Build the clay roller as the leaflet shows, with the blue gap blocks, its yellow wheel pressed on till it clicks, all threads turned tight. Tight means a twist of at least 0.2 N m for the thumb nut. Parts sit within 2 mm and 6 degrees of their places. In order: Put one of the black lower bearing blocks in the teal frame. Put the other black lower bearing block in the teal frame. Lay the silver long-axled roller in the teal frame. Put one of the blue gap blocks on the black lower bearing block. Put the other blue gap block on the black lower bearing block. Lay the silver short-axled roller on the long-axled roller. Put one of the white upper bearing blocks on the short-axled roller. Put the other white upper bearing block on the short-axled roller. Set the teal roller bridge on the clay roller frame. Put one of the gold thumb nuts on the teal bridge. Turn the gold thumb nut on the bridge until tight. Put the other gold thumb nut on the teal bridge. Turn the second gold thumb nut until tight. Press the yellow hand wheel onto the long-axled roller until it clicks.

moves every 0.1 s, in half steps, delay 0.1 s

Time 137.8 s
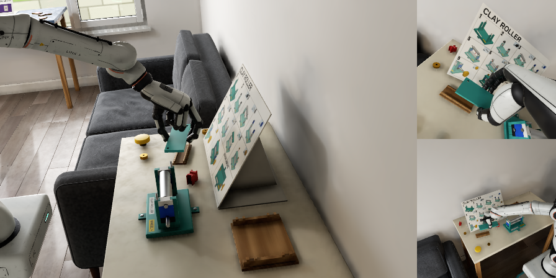C528 R465659564500600501600500493052t521530676i533604678m509604677r486561580l469559572e357556503

R496450411498496500500
R495458407498494500500
R493470404498492500500
R490480402498492500500
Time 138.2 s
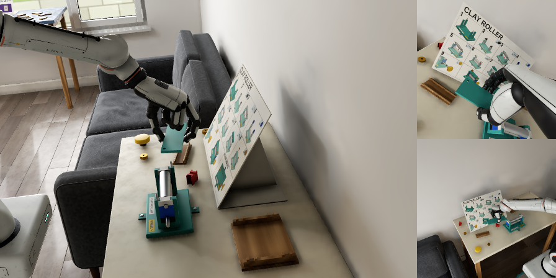C528 R464650545501600500600499497052t521530676i533604678m509604677r486561579l469559572e346553493

R488486399500492500500
R488490401500492500500
R488490399498492500500
R490488398496490501500
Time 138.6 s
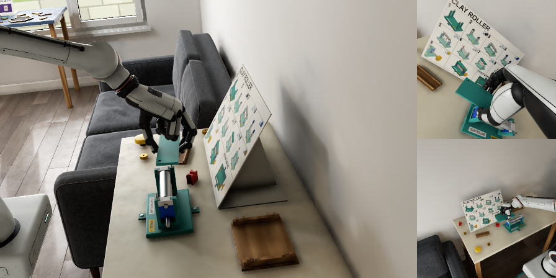C528 R462647523501600500600499504052t521530676i533604678m509604677r486561579l469559572e335553487

R491490404498492500500
R495500416498494500500
R496514434498496502500
R499524462
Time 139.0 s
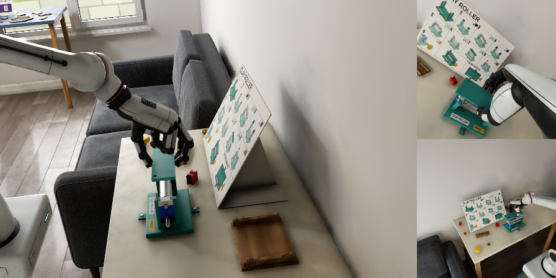C528 R460647503501600500600499510052t521530676i533604678m509604677r486561579l469559572e329554488

R499526486
R500518500498500498500
R498508500
R498500500498500500500
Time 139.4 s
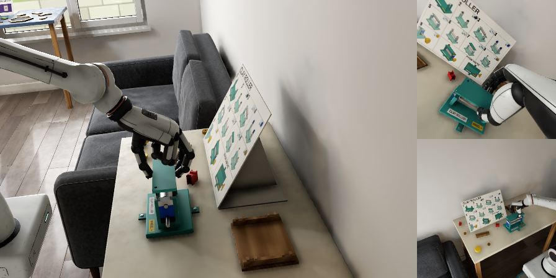C528 R460652500500600500599500510052t521530676i533604678m509604677r486561579l469559572e330553488

hold
R500498500
hold
hold
hold
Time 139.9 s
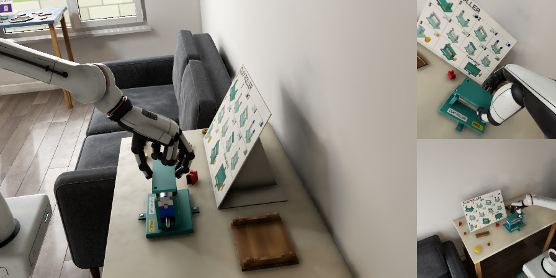C528 R460652500500600499599500510052t521530676i533604678m509604677r486561579l469559572e331553488

hold
R498502498502498498500
R498506498
R498508500502500498500
R498510500
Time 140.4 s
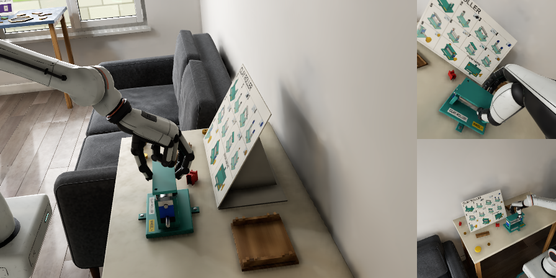C528 R460653500501600500599499511052t521530676i533604678m509604677r486561579l469559572e330554488

R498510500
R498508498
R500508498t503522496
R500508498
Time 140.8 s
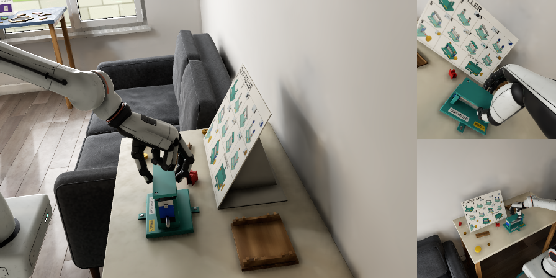C528 R460656500501600500599499511052t521530676i533604678m509604677r486561579l469559572e331553488

R500508500
R498508500
R498508500
R500506498
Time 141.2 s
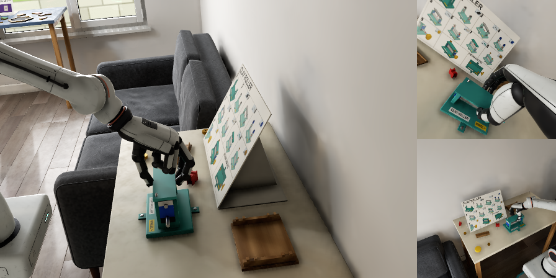C528 R460658500501600500599499511052t522530677i533604678m509604677r486561579l469559572e332553489

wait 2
R500502498t501517496i499492498m500492498
Rt500506499i500497499m500497499
Rt500499500i500501500m500501500
Rt500499500i500501500m500501500
R498502500t500499500i500502500m500502500
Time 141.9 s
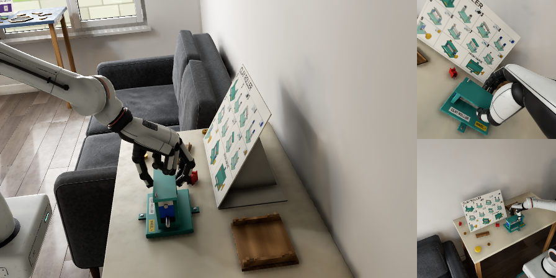C528 R460658500501600500599499511055t522529677i533605678m509605677r486561579l469559572e332553489

Rt500498500i500502500m500502500
Rt500494500i500506500m500506500r500499502l500499502
Rt500494500
Ri500503500m500503500r500497508l500499506
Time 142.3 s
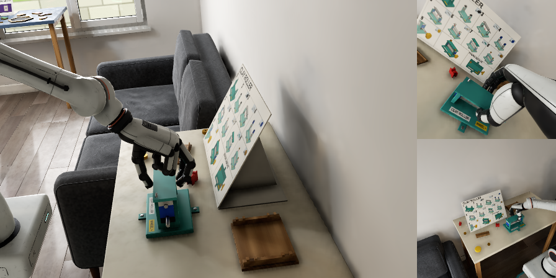C528 R460659500501600500599499511061t522526677i533608678m509608678r486561580l469559572e332553489

Rr500498505l502496506
Rt499500500r500496506l501498507
Rr500498505l501499506
R500494498
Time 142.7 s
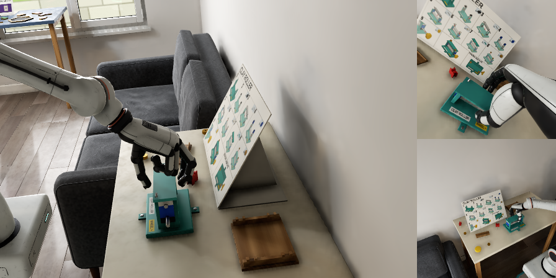C528 R460659500501600500599499511068t522522677i533611678m509611678r486557587l470555580e332553489

R500472498r500500503
R500450498r500501502l501500501
R500446500r500501502
R500456500l500500501
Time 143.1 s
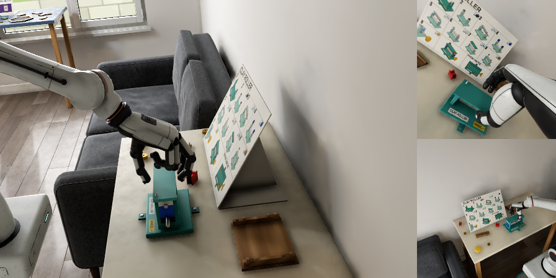C528 R460653500502600500599498511068t521522677i533611678m509611678r486556592l470556584e330554488

R498476500
hold
hold
hold
